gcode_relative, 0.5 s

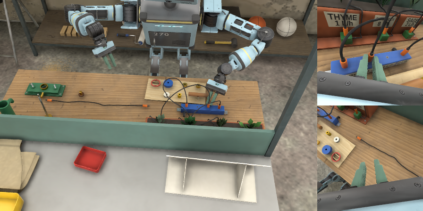R 485 -294 214, 40 41 -82, 71 -70 0, 21. L 581 248 60, 80 -37 -48, -42 -91 0, 12. Base. Camera 1731 64 1398, -64 -5 -77, -8 100 -1

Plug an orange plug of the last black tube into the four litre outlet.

T1 G91 G1 X-0.4 Y0.4 Z-0.4
T2 G91 G1 X-0.9 Y-0.1 Z-14.0 A0.5 B1.3 C0.1 S0.0
